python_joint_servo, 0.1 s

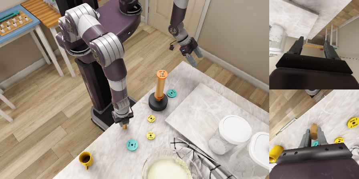R joints 14 51 34 95 3 1 12, 372 -265 59, -1 0 -100, 48 88 0, 25. L joints 6 30 43 107 0 -45 0, 492 235 194, 70 8 -71, -11 99 0, 70. Torso joints 909. Base. Camera 697 -547 981, -37 43 -82, 78 63 -2
right.servo_j([0.240, 0.885, 0.593, 1.656, 0.058, 0.014, 0.207])
right.gripper.move(0.025)
left.servo_j([0.107, 0.523, 0.753, 1.869, 0.004, -0.790, 0.000])
left.gripper.move(0.070)
torso.move(0.909)
base.move(0.000, 0.000, 0.000)

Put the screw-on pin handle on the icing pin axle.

right.servo_j([0.237, 0.862, 0.581, 1.683, 0.043, 0.022, 0.224])
right.gripper.move(0.021)
